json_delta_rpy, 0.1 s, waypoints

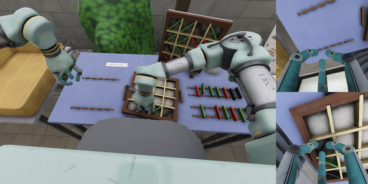R 362 -2 40, -1 2 -100, 59 -81 -2, 23, tips 0 -20 147, 17 10 146, -16 9 146. L 414 328 175, 0 0 -100, 21 -98 0, 21, tips 0 18 147, 17 -9 147, -16 -9 147. Base. Camera 95 7 600, 54 4 -84, 7 -100 0

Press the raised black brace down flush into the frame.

{"right": {"position": {"x": -0.8, "y": -0.2, "z": -8.0}, "rotation": {"roll": 0.0, "pitch": 0.1, "yaw": 0.0}, "grip": 0.17, "thumb": {"thumb_x": 0.0, "thumb_y": 0.1, "thumb_z": 0.0}, "index": {"index_x": 1.4, "index_y": 0.1, "index_z": 0.9}, "middle": {"middle_x": -2.1, "middle_y": 1.1, "middle_z": 1.1}}, "left": {"position": {"x": 0.2, "y": 0.1, "z": -0.1}, "grip": 0.14, "thumb": {"thumb_x": 0.0, "thumb_y": 1.0, "thumb_z": 0.1}, "index": {"index_x": -0.4, "index_y": 0.1, "index_z": -0.1}, "middle": {"middle_x": -0.3, "middle_y": -0.1, "middle_z": 0.1}}, "base": {"forward": 0.1, "left": -0.4, "turn_left": 0.0}}
